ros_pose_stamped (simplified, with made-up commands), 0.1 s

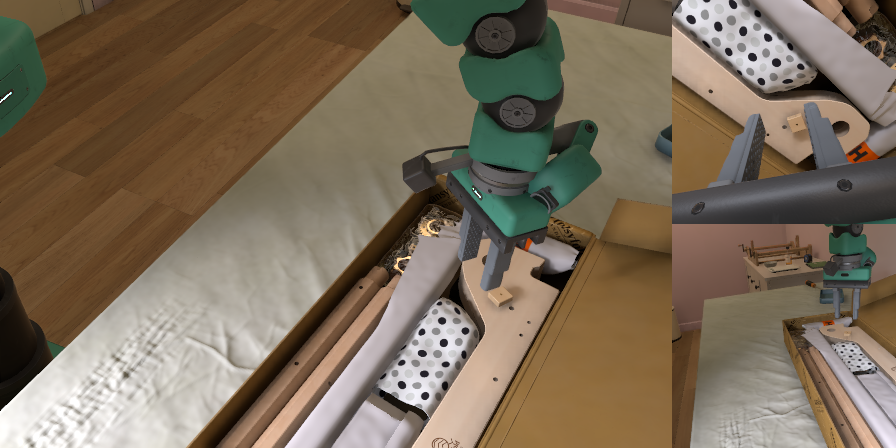R 742 105 886, -1 0 -100, -71 70 1, 37. Camera 791 -434 1413, -28 69 -67, 92 39 1
pose: {position: {x: 0.7419, y: 0.1046, z: 0.8863}, orientation: {x: 0.385, y: -0.923, z: 0.000, w: 0.007}}
gripper: {position: 0.0366}

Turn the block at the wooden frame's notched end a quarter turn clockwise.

pose: {position: {x: 0.7614, y: 0.1298, z: 0.8606}, orientation: {x: 0.425, y: -0.905, z: 0.000, w: 0.003}}
